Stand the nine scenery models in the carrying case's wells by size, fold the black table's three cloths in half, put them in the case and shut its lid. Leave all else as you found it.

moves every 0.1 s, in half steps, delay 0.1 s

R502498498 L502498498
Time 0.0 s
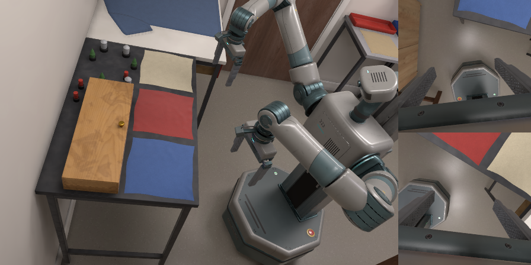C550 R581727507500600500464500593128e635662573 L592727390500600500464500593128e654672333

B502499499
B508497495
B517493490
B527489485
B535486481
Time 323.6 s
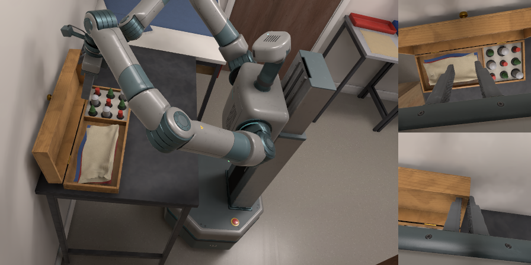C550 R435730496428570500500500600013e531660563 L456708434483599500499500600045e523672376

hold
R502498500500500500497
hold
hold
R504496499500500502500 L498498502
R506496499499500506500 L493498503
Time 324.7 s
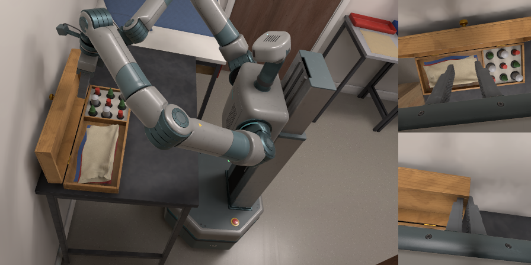C550 R437729496424565500500500600008e532659564 L453708434483599500499500600045e521673379

R519494498499500512500 L477500503
R519494498499500512500 L476498505
R519494498499500512500 L476498505
R519496498499500512500e502498500 L479498504
R519496498499500512500 L479500504
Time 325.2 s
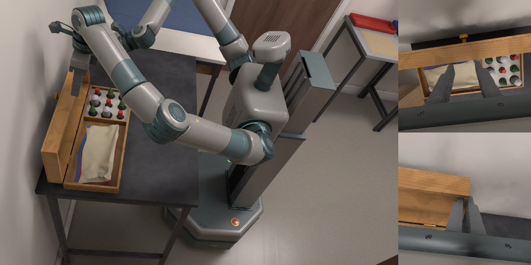C550 R440729496417556500500500600008e533659566 L447708435483599500499500600045e519673385

R519496498499500512500 L479500504
R519496498499500512500 L477498503
R518496500499500512500 L479498502
R518496500500500510500 L481498504500502502500
R516496499500500508500 L483498503
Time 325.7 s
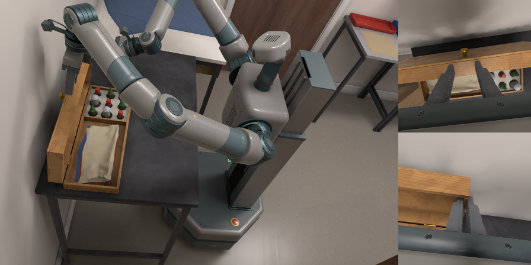C550 R444728496412548500500500600008e533659566 L442708436483599500500500600045e517674390

R515496499498500508500 L485498503
R513498499499500506500 L489498502
R511498498499500504500 L494498501
hold
hold
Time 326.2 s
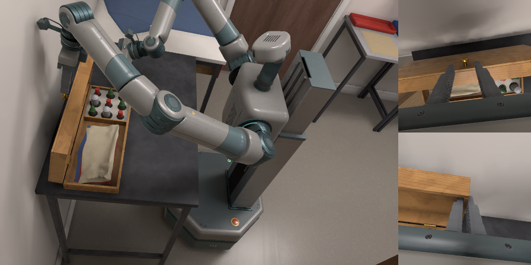C550 R445728496410544500500500600008e533660566 L440708437483599500500500600045e517674392

L502498500
hold
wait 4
L505498497
hold
hold
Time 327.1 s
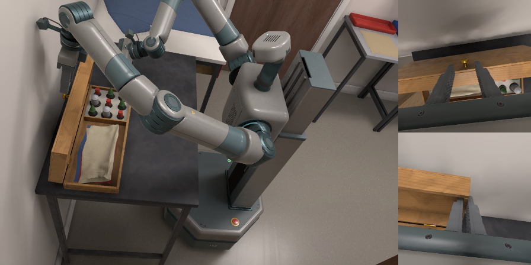C550 R445728496410544500500500600008e533660566 L439709437483598500500500600045e517674393

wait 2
L502508498
L500518500
L498532500
L494542499500500498500
L494546499
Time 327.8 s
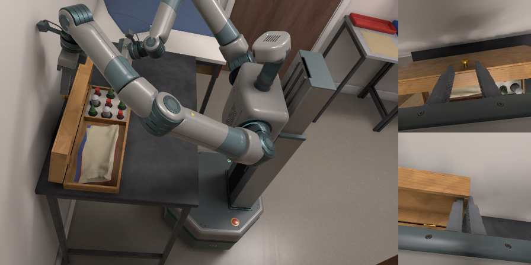C550 R445728496410544500500500600008e533660566 L439712437483598500500500600045e516677391

L496544499
L496536499
L498530500
L498522500
L500516500
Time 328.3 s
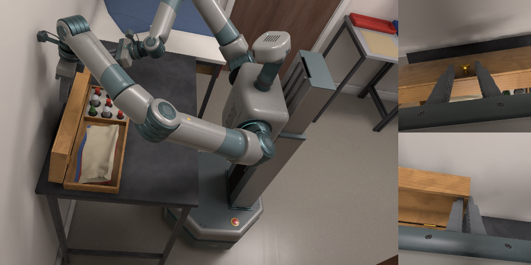C550 R445728496410544500500500600008e533660566 L438720437484599500500500600045e514680389

hold
L502504498
hold
hold
hold
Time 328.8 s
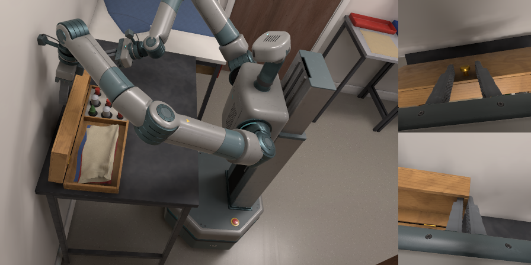C550 R445728496410544500500500600008e533660566 L437722436484599500500500600045e514681388

L502498500500498500493
L502496500502498502500
L502496500502498502493
hold
L504498501500500500493
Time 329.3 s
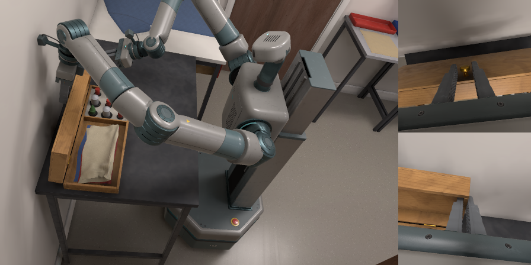C550 R445728496410544500500500600008e533660566 L437722437483599500499500600031e514681388

hold
L504498501500500500493
hold
L502498498500500500493
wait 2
L502498498500500500504
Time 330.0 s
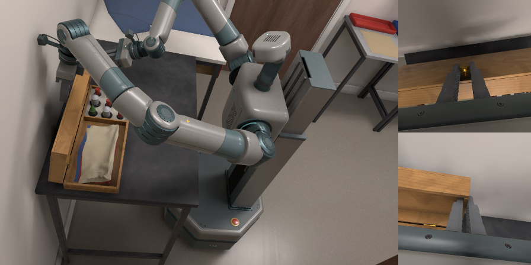C550 R445728496410544500500500600008e533660566 L437722437483599500499500600022e514681388

hold
hold
R504498499500500500522
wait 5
R513492499
R525486499
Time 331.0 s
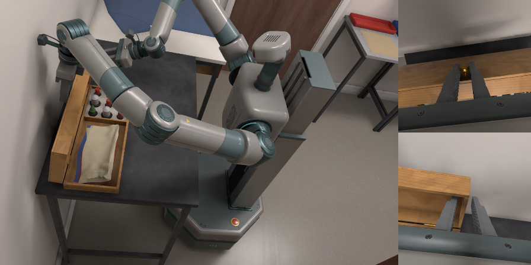C550 R446728496410544500500500600030e533659566 L437722437483599500499500600022e514681388

R543478499
R559470500
R577464504500500498500e541464511
R588460508499500496514e554458517
R595466524501500488500e565458532
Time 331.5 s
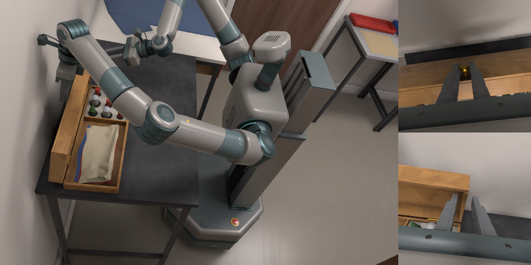C550 R454724496410544500500500600030e537656568 L437722437483599500499500600022e514681388

R594476540500500482517e571468550
R592488556499500473500e570486574
R590496568501500467516e562512595
R591500574500500463500e561524601
R590502578500500461517e561530599
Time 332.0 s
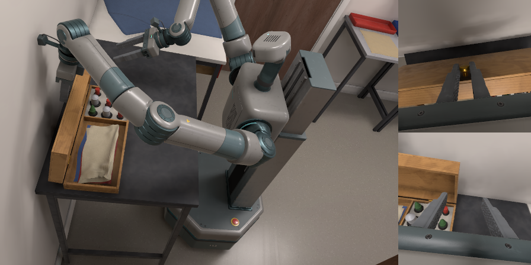C550 R472720504416555499500500600077e552650579 L437722437483599500499500600022e514681388

R590502578500500461500e556540595
R592502577500500461514e548548592
R589502574502500464500e546546581
R582500568501500465510e547538567
R573500560500500469500
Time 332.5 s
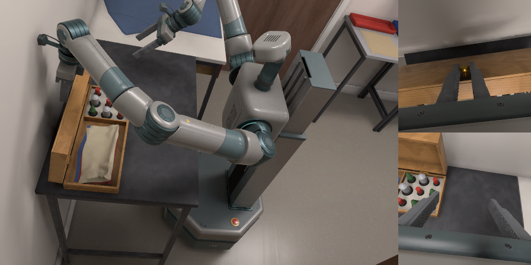C550 R490720520433574499500501600108e564657599 L437722437483599500499500600022e514681388

R565498552500500471507e531536547
R554500544501500476500e521532537
R546500536502500480503
R535498528501500486500
R526498520500500490500
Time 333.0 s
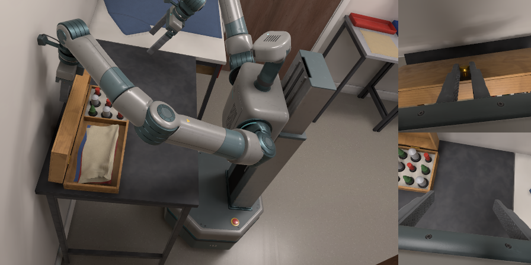C550 R503721531448586499499501600128e571664609 L437722437483599500499500600022e514682388

R516498512
R509498504
hold
hold
R502498498
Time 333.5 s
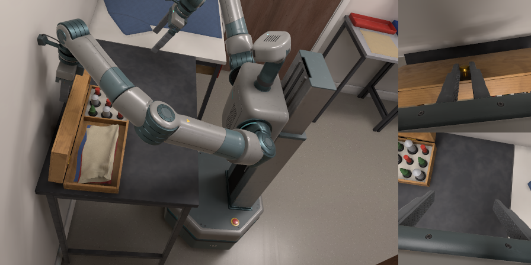C550 R506721533452588499499501600128e573666611 L437722437483599500499500600022e514682388

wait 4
R503498496
hold
hold
hold
L511498498
L519496496
L535494497
L548494496500502500500
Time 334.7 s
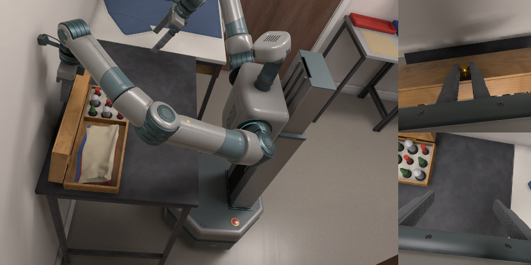C550 R506721533452588499499501600128e573666611 L438722437483599500499500600022e514681387

L556496497
L560498496
L562502497e516492461
L562504497
L560508496
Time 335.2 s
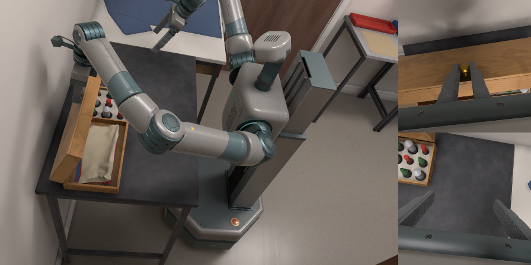C550 R506721533452588499499501600128e573666611 L448721437482598500500500600022e517680379

L560512496
L558514496
L558518496
L556520497
L554522497
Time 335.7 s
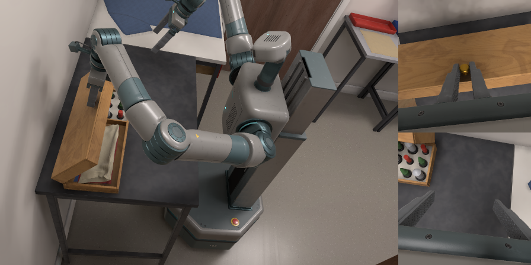C550 R506721533452588499499501600128e573666611 L460724437482598500500500600022e521680370

L552526497
L550528496
L550532496
L548534496e509506477
L546536497
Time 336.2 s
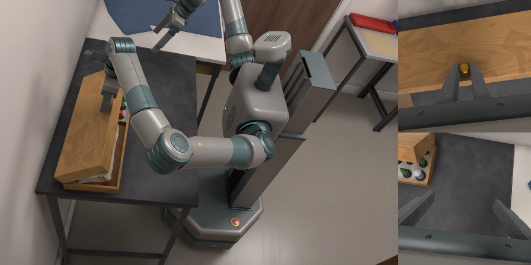C550 R506721533452588499499501600128e573666611 L471729437483598500500500600022e523681364

L542538497
L540538496
L536538495
L531538496
L528536496
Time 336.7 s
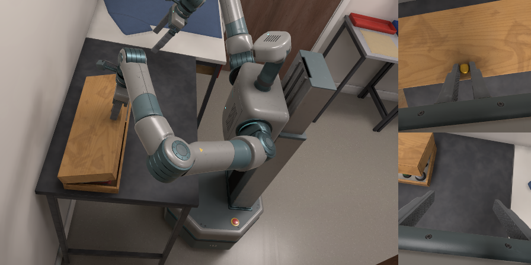C550 R506721533452588499499501600128e573666611 L480738437483598500500500600022e525684359

L523532497
L521530496
L517526495
L515524497
L511518496
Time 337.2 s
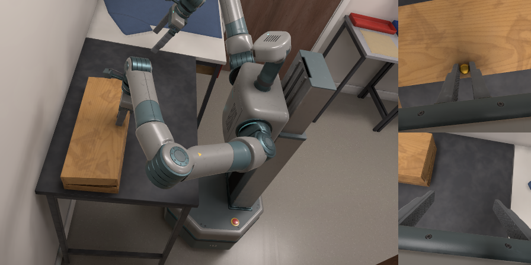C550 R506721533452588499499501600128e573666611 L484745437483598500500500600022e525687357

L509514496
L507510495
L505506495
L505502497
L503500496
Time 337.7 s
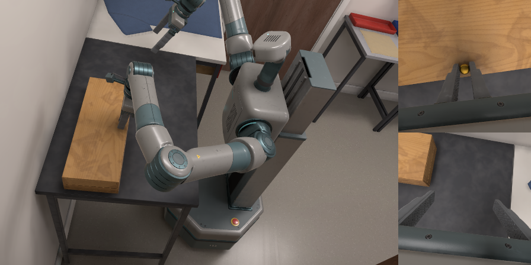C550 R506721533452588499499501600128e573666611 L485749437483599501500499600022e524689356

hold
hold
L503498496498500500525
hold
hold
hold
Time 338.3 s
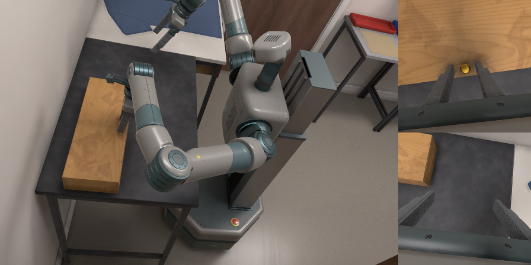C550 R506721533452588499499501600128e573666611 L486749436483599500500500600047e524688356

L500498500
hold
hold
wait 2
L504486499500500500505
L506470499500500500514
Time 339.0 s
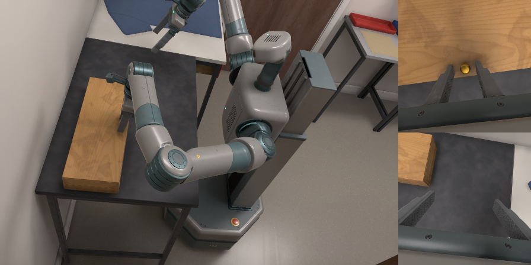C550 R506721533452588499499501600128e573666611 L485749436483599500500500600050e524688357

L510448500e511470504
L515432497500500502513
L525422489501500504500
L538420475501500506511
L554432456500498510500
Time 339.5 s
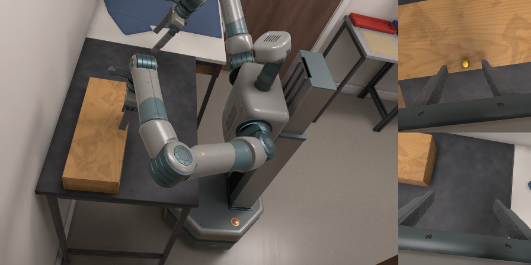C550 R506721533452588499499501600128e573666611 L488738436482598500500500600084e528681355

L566444438501498515511
L577458426500500518500
L582464419500500520510e583492415
L583466417500500520500e587496416
L582466419500500520509e591500419
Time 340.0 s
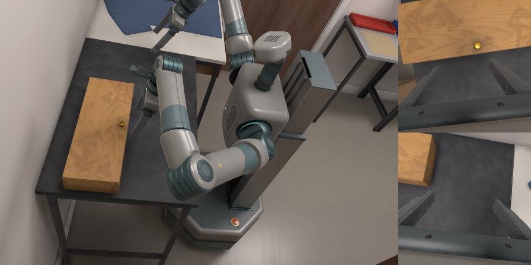C550 R506721533452588499499501600128e573666611 L500728425472596500500500600106e539679344

L580468423500500518500e587508424
L574470428500500518507e586512432
L567474436499498516500
L559476445499500514505
L549480453500500510500
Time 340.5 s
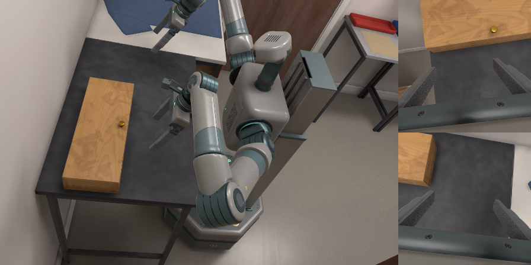C550 R506721533452588499499501600128e573666611 L516722409458591500500499600122e558680328

L539484461500500508500
L531488470499498506500
L523490478499500504500
L515492489
L508496493500500502500
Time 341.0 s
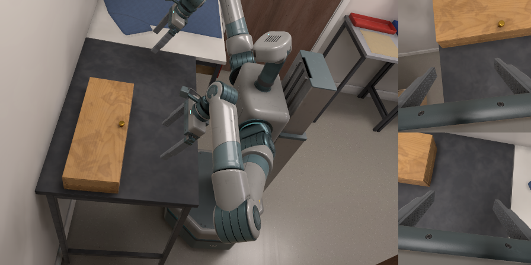C550 R506721533452588499499501600128e573666611 L523719402453588500500500600127e567683321

hold
hold
L502498500
R502498500
hold
hold
L502498502
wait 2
